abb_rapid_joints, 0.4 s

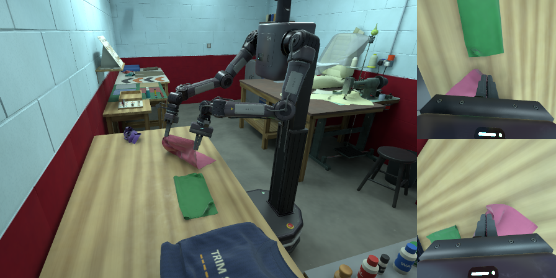R joints 39 1 -17 45 -36 -53 72, 676 -66 930, 33 26 -91, -31 -88 -37, 2. L joints 19 16 -29 84 -34 -76 137, 555 141 931, 33 11 -94, 92 -27 30, 2. Torso joints 911. Base. Camera 788 1158 1463, -26 -87 -42, -96 28 0
T_ROB_R: MoveAbsJ [39.4,0.9,-16.7,44.9,-35.9,-53.0,71.5], vmax, fine, tool0;
T_ROB_R: g_MoveTo 1.9;
T_ROB_L: MoveAbsJ [18.5,15.7,-28.7,84.3,-33.9,-76.4,136.9], vmax, fine, tool0;
T_ROB_L: g_MoveTo 1.9;
Set_torso [910.7];
Set_base [0.0,0.0,0.0];

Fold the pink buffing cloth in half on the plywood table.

T_ROB_R: MoveAbsJ [38.6,1.9,-18.2,44.7,-37.3,-54.4,69.9], vmax, fine, tool0;
T_ROB_R: g_MoveTo 0.0;
T_ROB_L: MoveAbsJ [17.0,16.2,-32.2,84.3,-28.4,-75.6,140.4], vmax, fine, tool0;
T_ROB_L: g_MoveTo 0.0;
Set_base [0.1,-0.1,0.0];
